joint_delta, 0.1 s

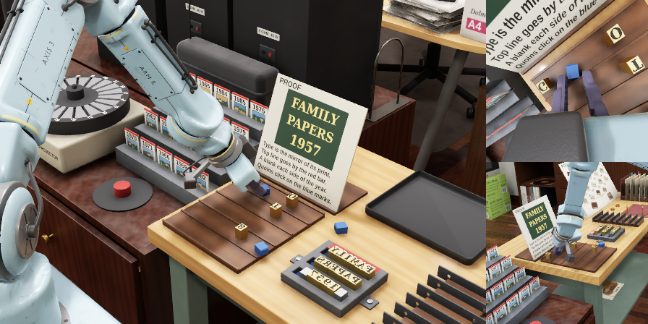R joints -40 58 -33 111 -1 -8 58, 617 86 24, 52 -25 -82, -43 -90 0, 22. Torso joints 504. Base. Camera -194 -706 769, 60 61 -53, 71 -70 -1

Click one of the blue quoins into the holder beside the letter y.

R502505501500502495501478 B500500500
